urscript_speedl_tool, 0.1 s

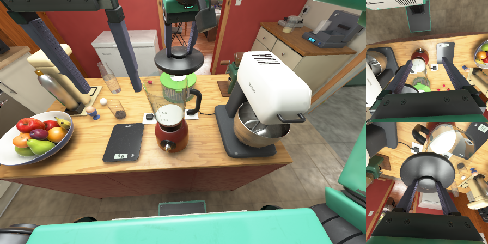R -10 153 369, -12 89 44, -96 1 -28, 51. L -126 128 177, 0 100 0, -100 0 -5, 80. Camera 1480, 0 80 60, 100 0 0

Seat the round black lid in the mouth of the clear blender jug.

speedl(in_tool([0.090, 0.155, -0.010, -0.24, 0.01, -0.49]), a=5) # right
rq_move(126) # right
speedl(in_tool([0.000, 0.000, 0.000, 0.00, 0.00, 0.00]), a=5) # left
rq_move(0) # left
